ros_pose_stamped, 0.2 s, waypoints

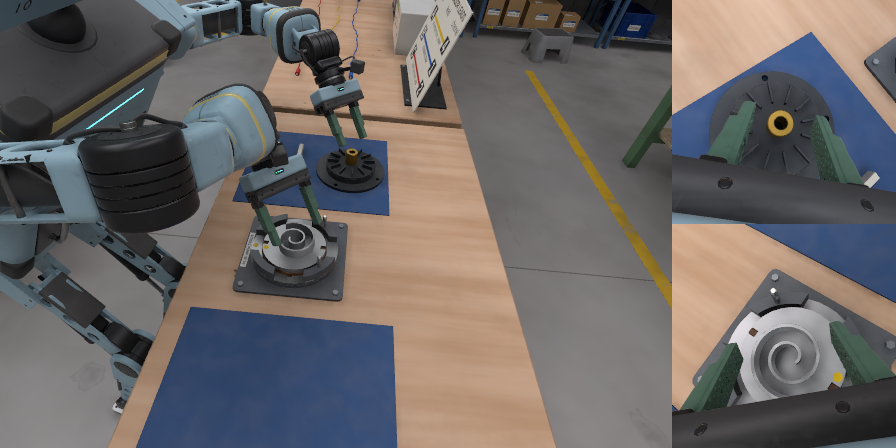R 484 13 82, 52 -35 -78, -55 -84 1, 82. L 507 326 93, 53 -39 -75, -59 -81 1, 52. Camera 666 -481 606, -16 70 -70, 96 27 6
right_pose: {position: {x: 0.4837, y: 0.0132, z: 0.0820}, orientation: {x: 0.906, y: -0.267, z: 0.314, w: 0.099}}
right_gripper: {position: 0.0815}
left_pose: {position: {x: 0.5072, y: 0.3260, z: 0.0932}, orientation: {x: 0.891, y: -0.287, z: 0.332, w: 0.112}}
left_gripper: {position: 0.0520}

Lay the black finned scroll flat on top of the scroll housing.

right_pose: {position: {x: 0.4923, y: -0.0259, z: 0.1087}, orientation: {x: 0.916, y: -0.234, z: 0.313, w: 0.086}}
left_pose: {position: {x: 0.5143, y: 0.3211, z: 0.0685}, orientation: {x: 0.892, y: -0.287, z: 0.333, w: 0.111}}
